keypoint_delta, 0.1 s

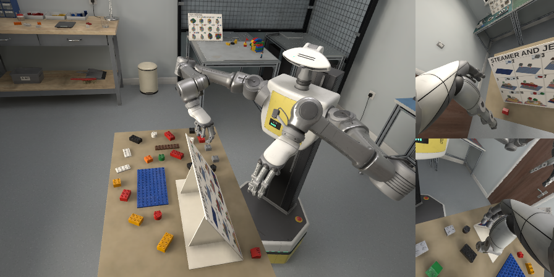R 31 709 975, 0 100 0, 71 0 -70, 47, tips 13 19 134, 25 82 135, 6 83 135, -11 44 71. L 213 559 565, 0 100 0, 70 0 72, 104, tips 9 10 133, 25 -112 135, 7 -113 135, -11 -113 131. Base. Camera 884, 4 59 80, 100 -7 0

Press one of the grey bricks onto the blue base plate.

R510520505489500494511500507t500500500i500500500m500500500r501500500 L500500500
